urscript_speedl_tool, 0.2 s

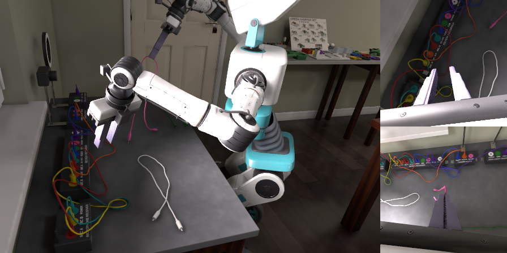R -126 311 1159, -43 86 -28, -18 22 96, 3. L -208 449 705, -32 91 28, 65 0 76, 30. Base. Camera 1370, 4 47 88, 100 -9 0

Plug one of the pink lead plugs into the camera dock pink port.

speedl(in_tool([-0.024, 0.252, -0.019, -0.32, 0.02, 0.07]), a=5) # right
rq_move(255) # right
speedl(in_tool([0.000, 0.000, 0.000, 0.00, 0.00, 0.00]), a=5) # left
rq_move(195) # left
set_base([0.000, 0.000, 0.00])
